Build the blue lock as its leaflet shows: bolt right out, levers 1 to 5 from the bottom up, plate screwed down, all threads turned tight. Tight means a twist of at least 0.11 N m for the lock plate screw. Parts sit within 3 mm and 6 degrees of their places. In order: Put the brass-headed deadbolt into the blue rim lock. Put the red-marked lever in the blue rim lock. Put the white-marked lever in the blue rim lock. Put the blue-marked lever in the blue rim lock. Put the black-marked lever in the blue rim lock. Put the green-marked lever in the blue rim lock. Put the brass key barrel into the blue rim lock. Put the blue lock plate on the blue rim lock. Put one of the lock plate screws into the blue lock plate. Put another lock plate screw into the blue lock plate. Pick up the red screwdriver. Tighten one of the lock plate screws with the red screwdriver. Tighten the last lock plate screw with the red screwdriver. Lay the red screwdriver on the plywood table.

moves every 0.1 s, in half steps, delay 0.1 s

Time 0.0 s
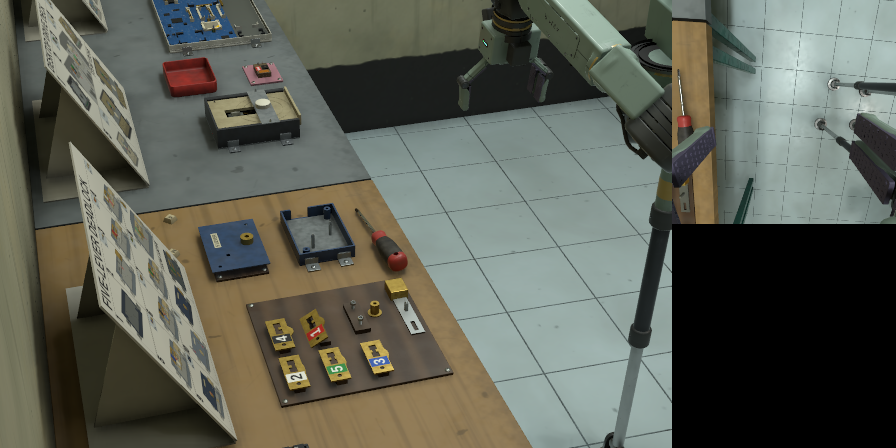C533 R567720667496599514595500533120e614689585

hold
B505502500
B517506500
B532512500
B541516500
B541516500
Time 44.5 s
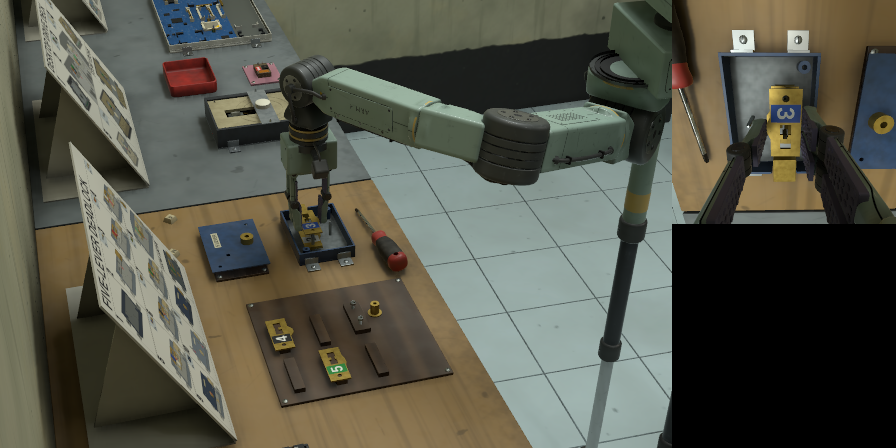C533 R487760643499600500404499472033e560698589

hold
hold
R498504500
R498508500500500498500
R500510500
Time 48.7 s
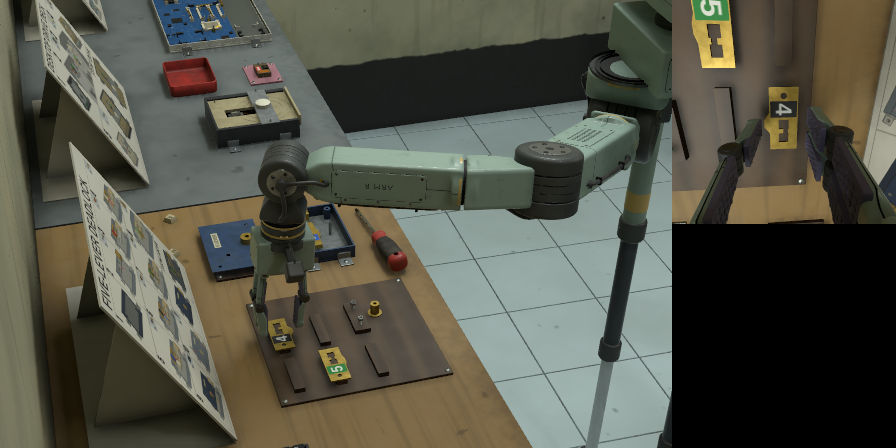C533 R478762575495600497404495472044e572706579

R502520502504500494500
R500512500
R500504498500500498500
R500502500
R500500500500500500486
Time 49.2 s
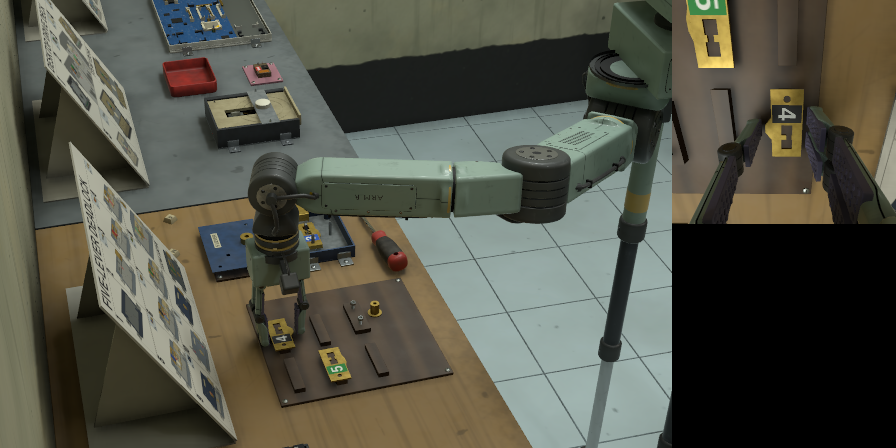C533 R478766575500600500404500473044e568708580

R500500500
hold
hold
hold
hold
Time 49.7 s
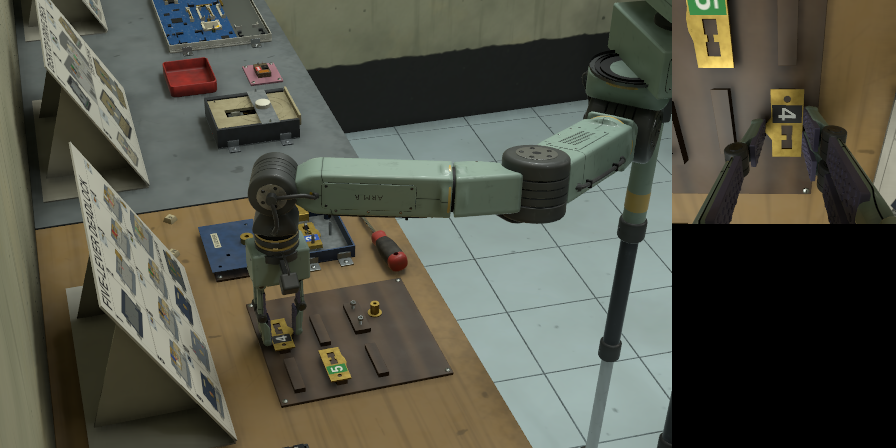C533 R478766575500600500404500473036e568708580

R500498500
R500486500500500500492
R500474502498500502500
R500464514494500512500
R502462528488500524500
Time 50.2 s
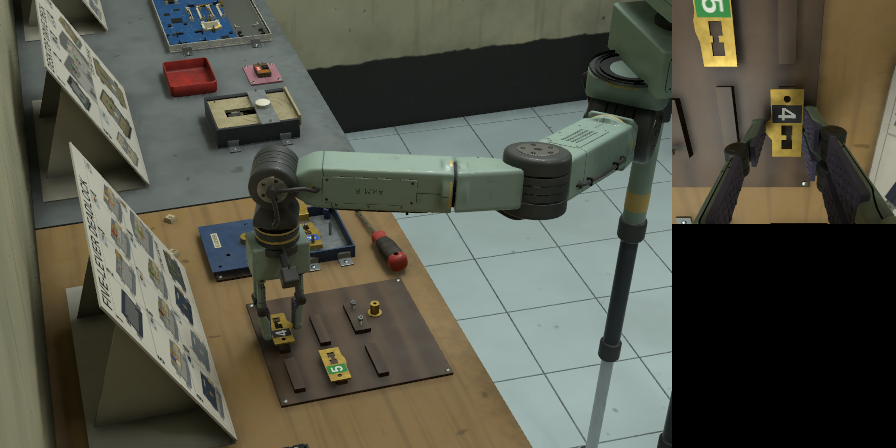C533 R478761577497600498404496473035e570705580

R506466554486500532500
R509474576486500534500e562476475
R511482594492500528500e546484484
R511486602496502522500
R513490608500502516500
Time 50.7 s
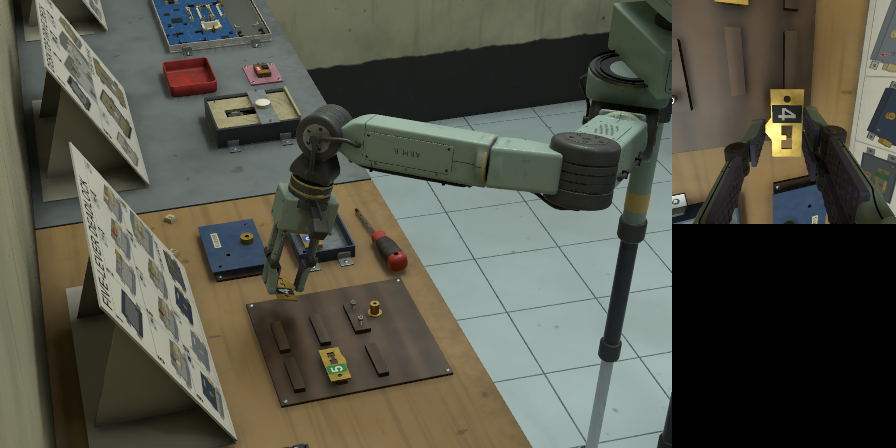C533 R480755594472595488408470474035e582700575

R515496610504500508500
R515500606506500500500
R515502608508502492500
R515506606510502484500
R515510608512500476500
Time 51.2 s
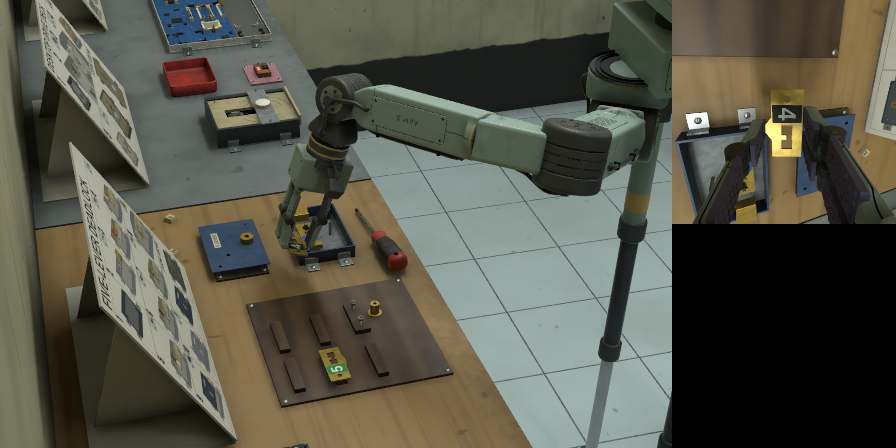C533 R484754623470595492409469474035e579696578

R515514594510500468500
R515518580508500466500
R510522552506500470500
R506522528504500478500
R502514510504500488500
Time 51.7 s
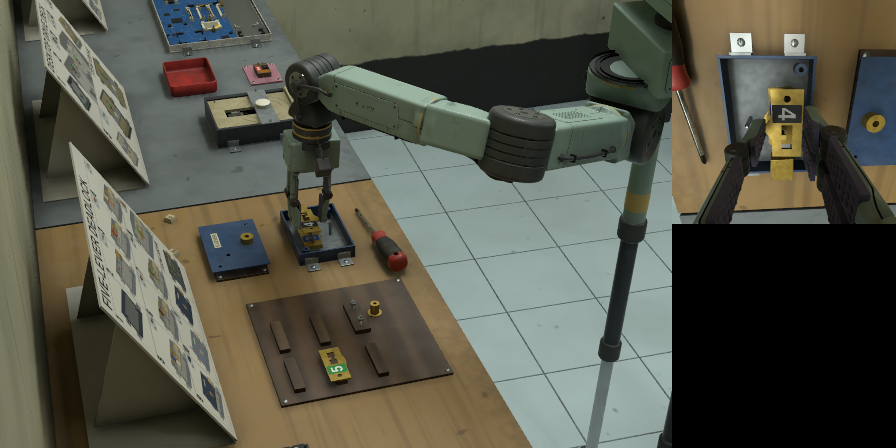C533 R487759643496600499404496472035e562697588

hold
hold
hold
R500502500
R500506500
R500512500
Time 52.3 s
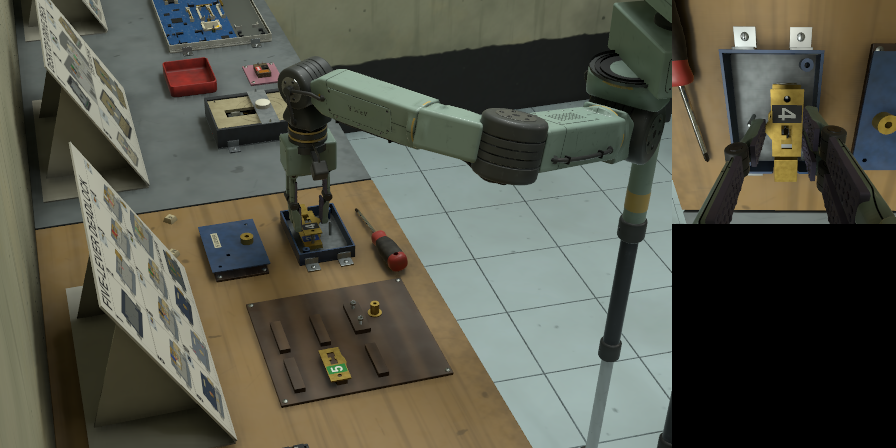C533 R487760644499600500404499472035e560698590

R500514500
R500518500
R500520500
R500516500
R500508500500500498510
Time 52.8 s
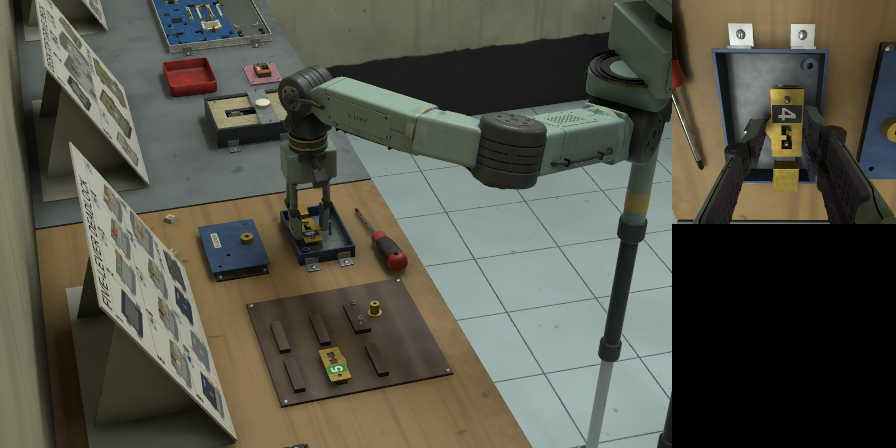C533 R487764644499600500404500472035e559700589

R500502500500500498504
hold
hold
hold
hold
R500480500
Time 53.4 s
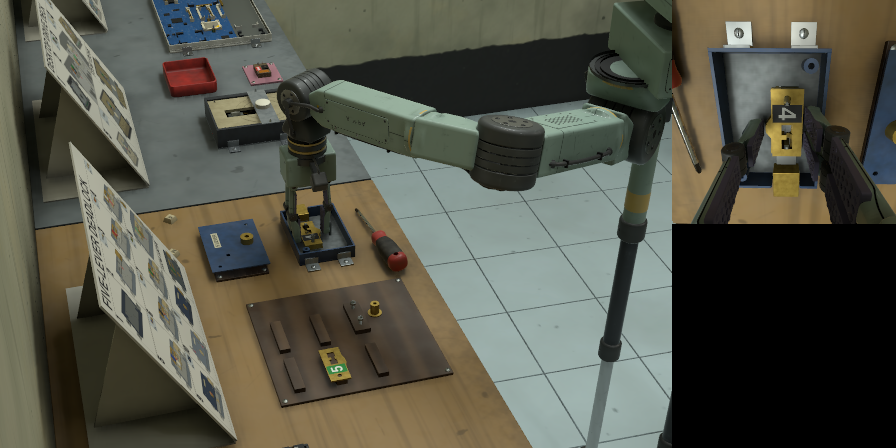C533 R487765644500600500404500472039e559701589

R500460496498500504511
R502452480496500514500
R504460458494500526500e554480466
R505470428492500532500
R509478408492500530500
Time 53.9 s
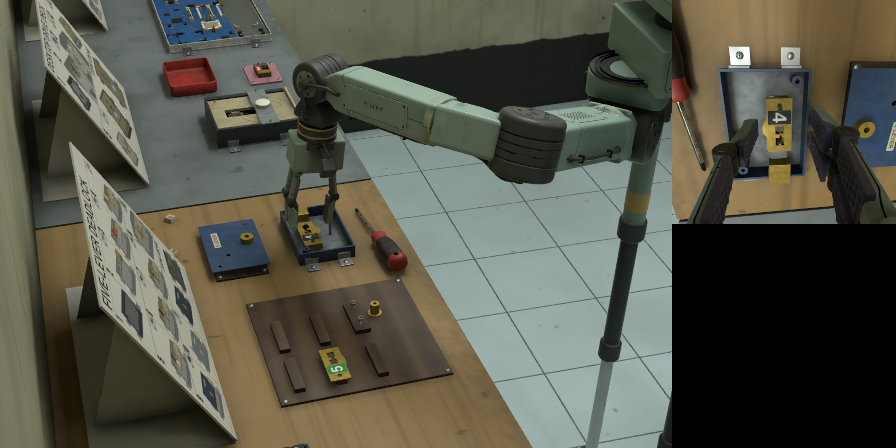C533 R488756637487599497405487472050e565696586

R511486398490500524500
R511490394490500520500
R511494394492500514500
R513496392492500508500
R513498396492498502500
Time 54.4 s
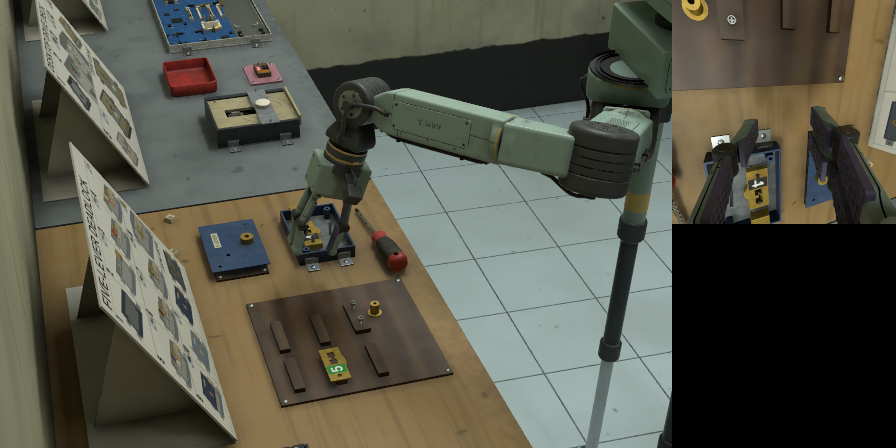C533 R491753610469594489409467474050e588695575

R513500394492498498500
R513502396494498496500
R513504396496498494500
R515506396498500490500
R515508396500500488500
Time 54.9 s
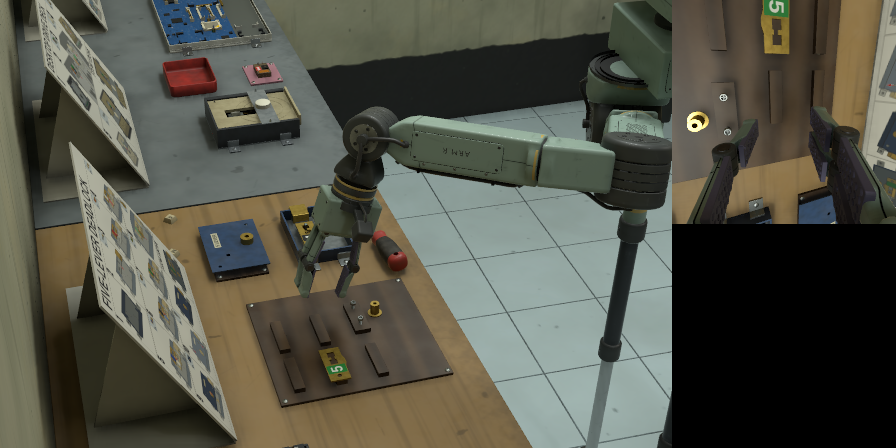C533 R494753582472595484408468475050e599697571

R513512402502498486500
R513514410504498484500
R509522432506500484500
R508526456506500488500
R502518478504500492500
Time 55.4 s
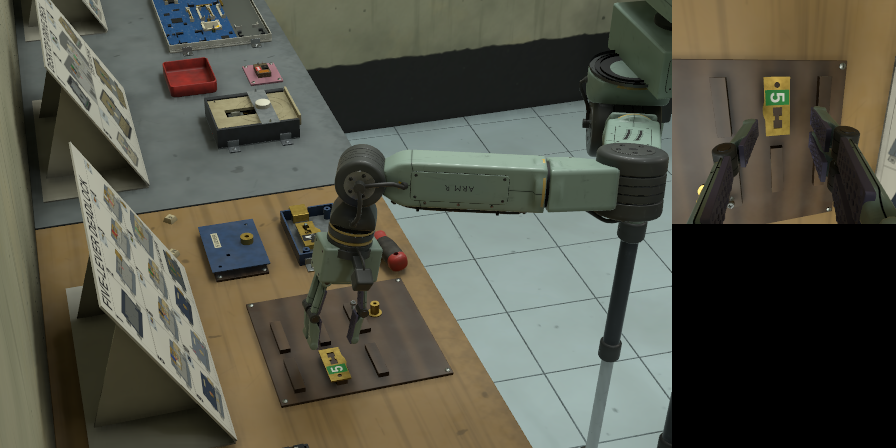C533 R498758560485598488405482474050e598701570

hold
R500500500
hold
R500502500500500500490
R500512500508500490500
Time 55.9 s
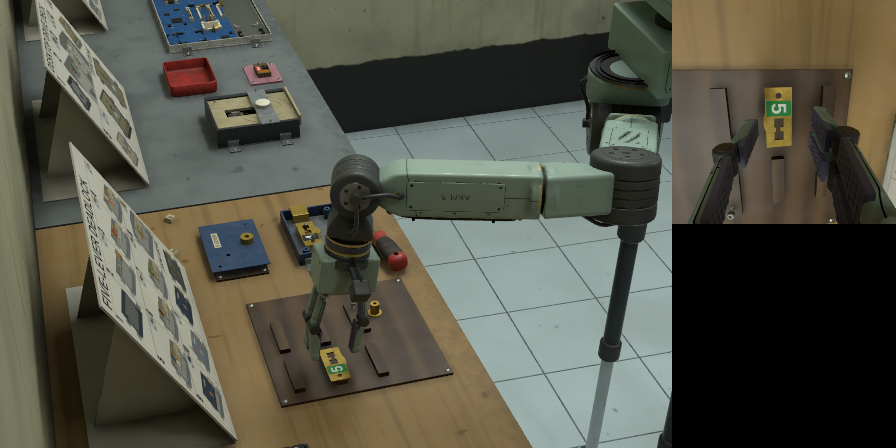C533 R498759558487599489405485474050e596702570

R500522502516500482500
R500530502514500482500
R500530502510500486500
R502520502
hold
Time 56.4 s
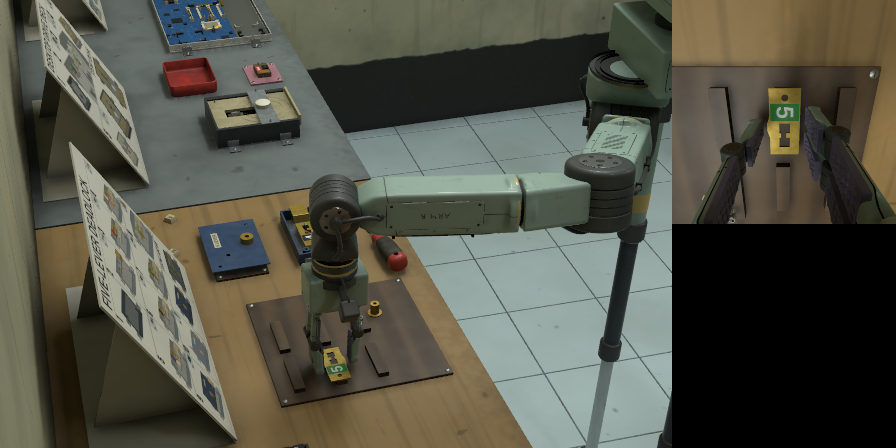C533 R498765558500600500404500473040e588706571

hold
R500498500500500500486
hold
hold
hold
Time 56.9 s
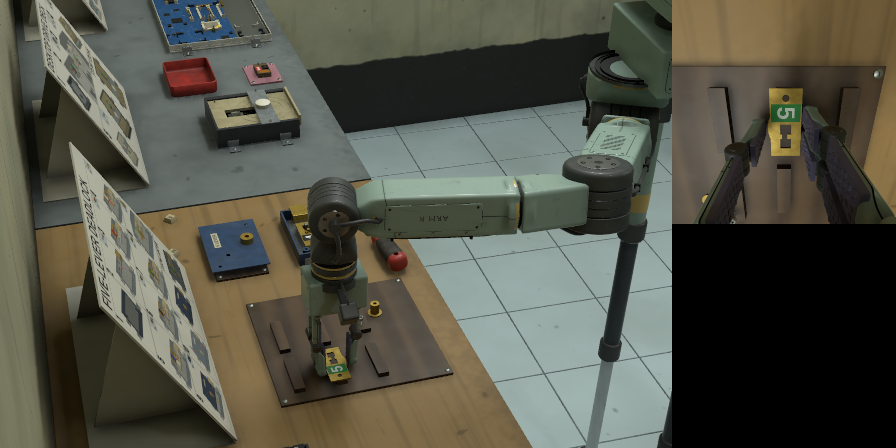C533 R498765558500600500404500473032e588707571

hold
hold
R500498500
R500486498500500500492
R498474502498500502500
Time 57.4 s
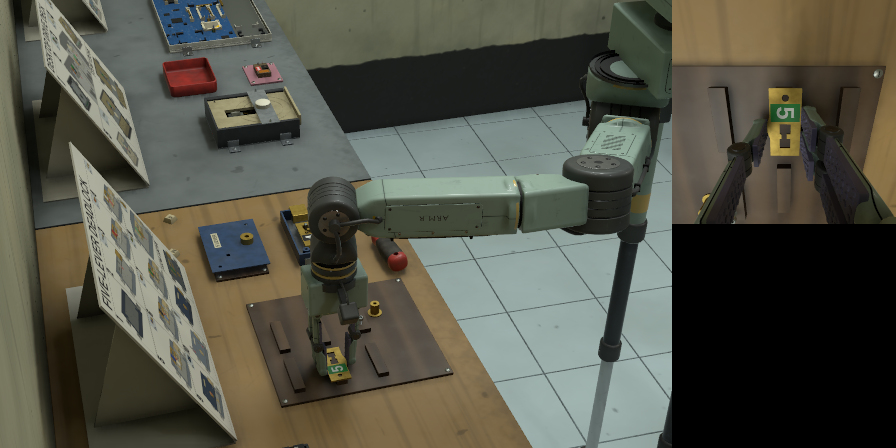C533 R498765558500600500404500473032e588707571

R496464518492500512500
R492462540486500522500
R491466566482500528500e552476492
R485474592484500530500e542484494
R483482606488500526500e524482500
